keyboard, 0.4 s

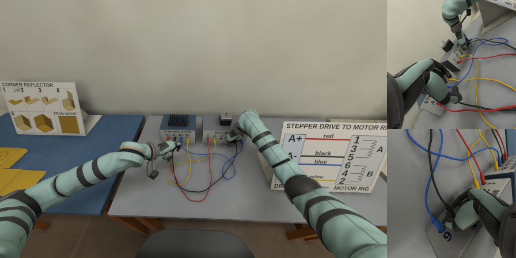R 222 561 457, 45 84 30, -89 46 3, 3, tips 17 28 90, 15 49 93, 6 38 53. L -80 486 327, 21 95 21, -65 30 -70, 14, tips 14 -21 90, 14 -58 92, 5 -36 62. Base. Camera 599, 0 71 70, 100 0 0

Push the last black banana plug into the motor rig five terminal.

R> z8 thumb -1 -7 1 index -1 7 -1 middle 0 -1 2 L> s1 x1
